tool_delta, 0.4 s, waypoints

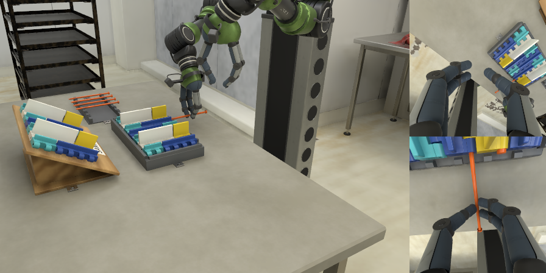R -40 439 1116, 1 100 1, -50 -1 87, 0, tips 0 -10 145, 12 8 146, -12 8 146. L 39 250 865, 0 100 0, -93 0 36, 22, tips 0 20 145, 12 -19 147, -12 -19 147. Base. Camera 482, 0 42 91, 100 -1 0

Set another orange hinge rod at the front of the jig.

R538501499500501500500t500517492i500485493m500487493 L501501500500500500501t500500500i500500500m500499500
